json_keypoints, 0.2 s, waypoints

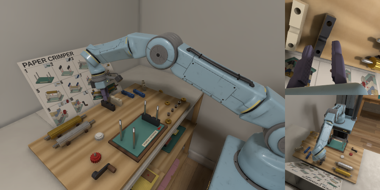R 700 88 887, -25 0 -97, -58 80 15, 31. Camera 207 480 1277, 50 -69 -52, -81 -59 2
{"arm": {"points": [730.3, 88.1, 1003.2, 715.3, 67.4, 883.2, 685.3, 108.2, 890.8]}}

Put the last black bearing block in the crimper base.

{"arm": {"points": [714.4, 81.1, 1006.1, 719.7, 68.8, 884.1, 675.8, 94.4, 890.4]}}
